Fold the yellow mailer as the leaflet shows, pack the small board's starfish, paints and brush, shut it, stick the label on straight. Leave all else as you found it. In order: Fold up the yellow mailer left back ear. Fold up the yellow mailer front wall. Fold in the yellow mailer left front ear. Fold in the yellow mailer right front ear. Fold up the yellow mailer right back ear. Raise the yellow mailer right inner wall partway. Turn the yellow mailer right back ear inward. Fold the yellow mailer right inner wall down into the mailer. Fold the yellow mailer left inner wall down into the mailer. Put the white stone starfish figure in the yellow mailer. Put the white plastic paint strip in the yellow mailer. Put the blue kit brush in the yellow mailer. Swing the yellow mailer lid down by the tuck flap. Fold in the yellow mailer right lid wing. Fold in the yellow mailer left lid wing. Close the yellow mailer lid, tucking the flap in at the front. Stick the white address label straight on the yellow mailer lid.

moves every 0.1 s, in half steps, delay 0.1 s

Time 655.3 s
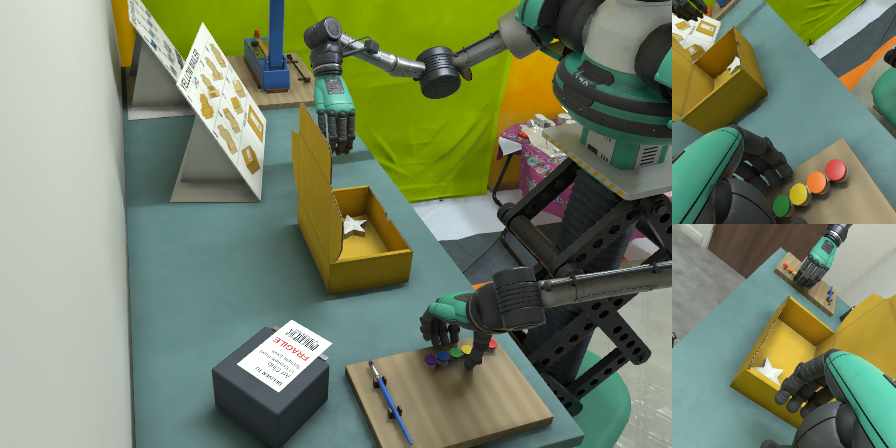C534 R507639533501600500527500404034t515522624i521571625m504572626r488572622l473574609e565622592 L553666414500600500534500406039t515480624i521426625m504426625r488425622l473423609e638599399

Lt500496500i500505500m500505500r500506500l500505500
Lm500505500l500505500
Lt500496500i500505500m500505500r500506500l500505500
Lt500497500i500505500m500505500r500506500l500505500
Lt500497500i500505500m500505500r500506500l500505500
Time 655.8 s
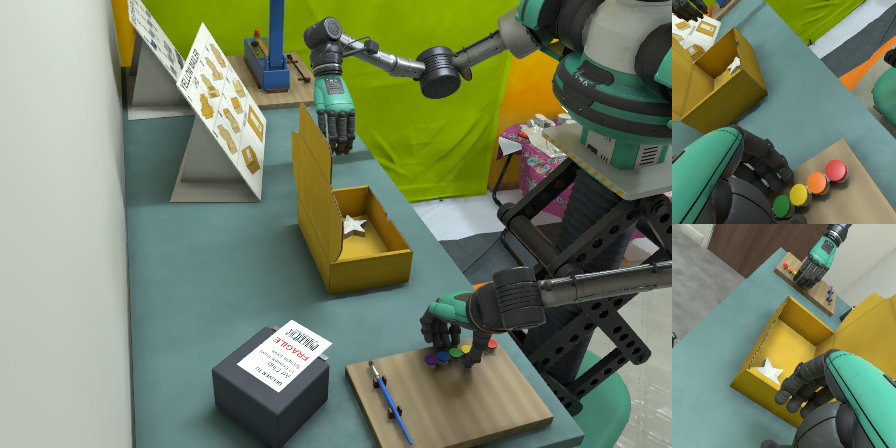C534 R507639534501600500527500404034t515522624i521571625m504572626r488572622l473574609e565622592 L553666414500600500534500406030t515476624i521430625m504431625r488431622l472429609e638599399

Lt500497500i500505500m500505500r500506500l500505500
Lt500497500i500506500m500505500r500506500l500505500
Lt500497500i500506500m500505500r500506500l500505500
Lt500496500i500506500m500505500r500506500l500505500
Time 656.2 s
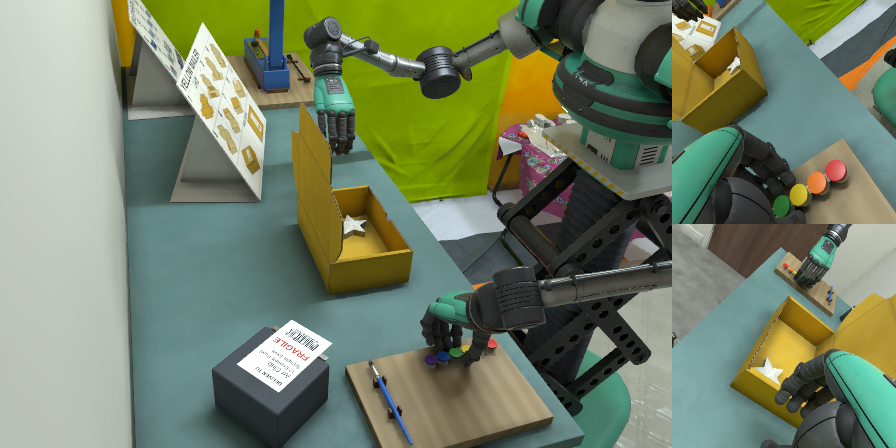C534 R507639534501600500527500404034t515522624i521571625m504572626r488572622l473574609e565622592 L553665414500600500534500406021t515473624i521436626m504437625r488439622l472435609e638599399

Li500506500m500505500r500506499l500505500
Lt499501500i500507499m500505500r500506499l500505500
Lt500497500i500504499m500501500r500501499l500506500
Lt500489497i500505498m500501499r500501500
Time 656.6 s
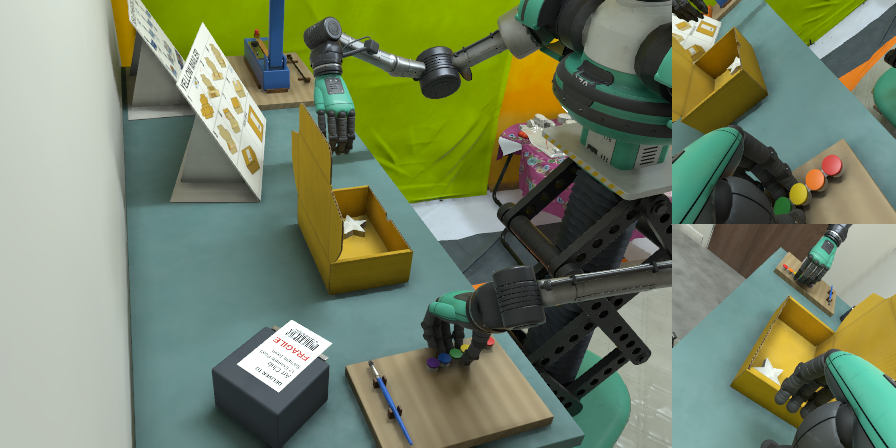C534 R507639534501600500527500404034t515522624i521571625m504572626r488572622l473574609e565622592 L553665414500600500534500406016t516473625i521441626m504443626r488445622l472441609e638599399

Lt501480494i500506497m500501498
Lt501480494i499508497m500504498r500501500
L500502500i499510497m500505498r500503499
L501494502
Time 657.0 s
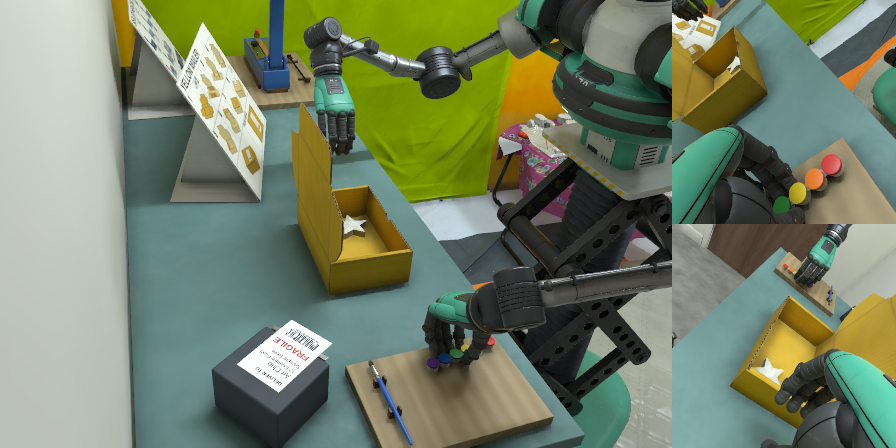C534 R507639533501600500527500404034t515522624i521571625m504572626r488572622l473574609e565622592 L554665414500600500534500406013t516470624i521441626m504442625r487444622l472446609e638599399

L500480500
L498458501i500511496r501503499e505476492
L499438498
L500428500
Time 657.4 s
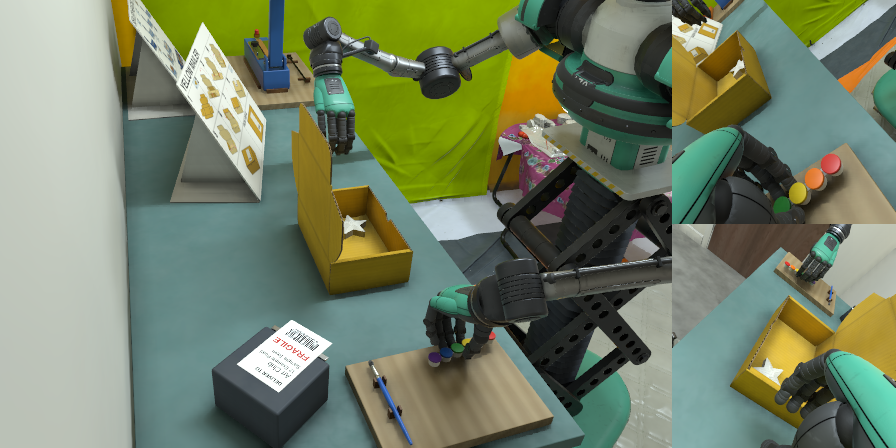C534 R507640533501600500527500404034t515522624i521571625m504572626r488572622l473574609e565622592 L553661414500600500533500406013t516470624i521441626m504443625r487445622l472446609e639597398

L500432500
L500458500
hold
hold
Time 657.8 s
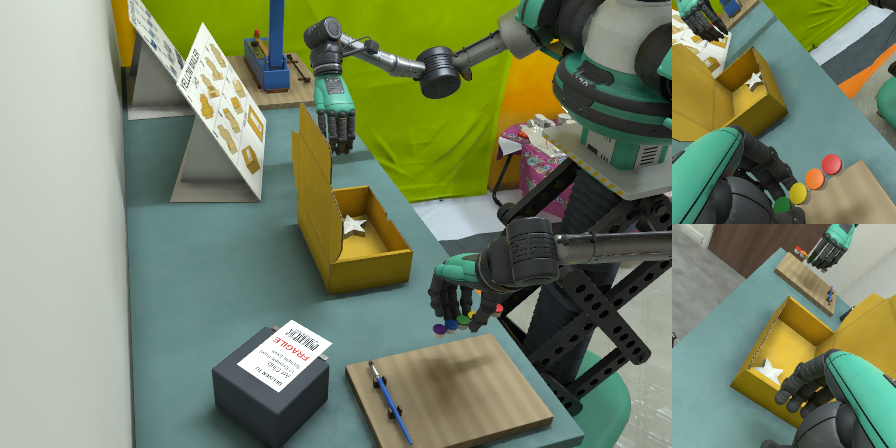C534 R507639534501600500527500404034t515522624i521571625m504572626r488572622l473574609e565622592 L553648414500600500534500406013t516471624i521442626m504443625r488445622l472446609e640593397

hold
L493496526500484500500
L487490549500468500500
L483488559500462500500
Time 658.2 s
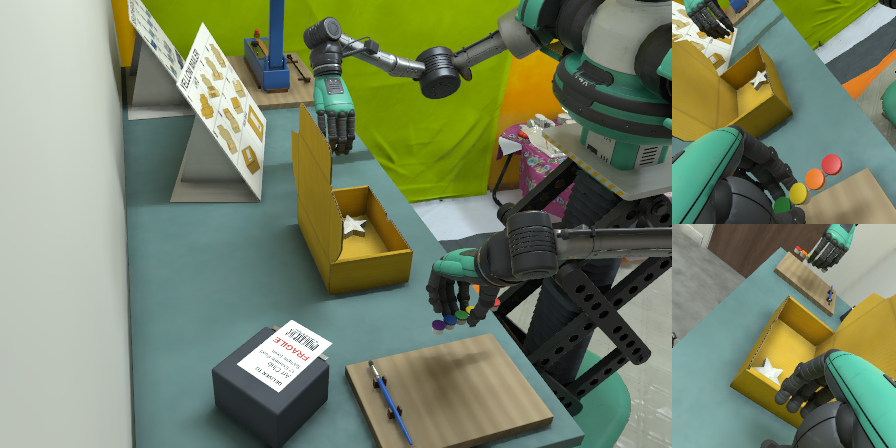C534 R507640533501600500527500404034t515522624i521571625m504572626r488572622l473574609e565622592 L552647417500600500541500409013t516471624i521442626m504443625r488445622l472446609e641593397

L483490559500464500500
L480490558500464500500
L478492557501462502500
L475494557501462502500
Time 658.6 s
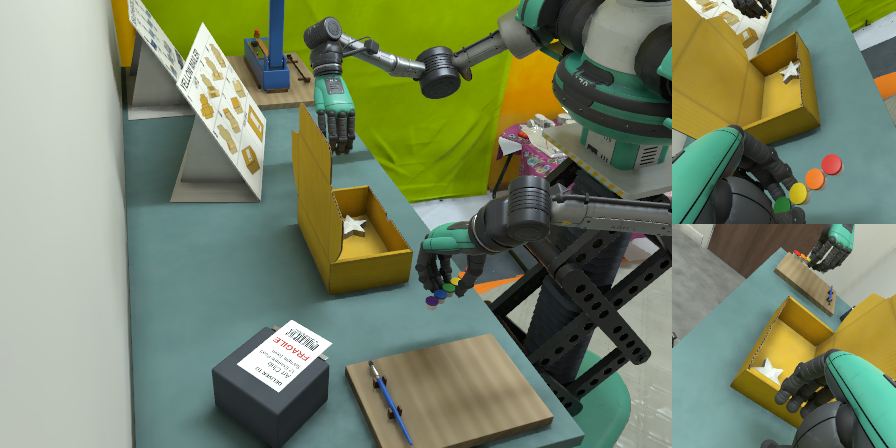C534 R507639533501600500527500404034t515522624i521571625m504572626r488572622l473574609e565622592 L548644429500600499564499423013t516471624i521442626m504443625r488445622l472446609e643592396

L475496557500464500500
L472498556500464500500e478498502
L469500556501462502500
L468502554501462502500
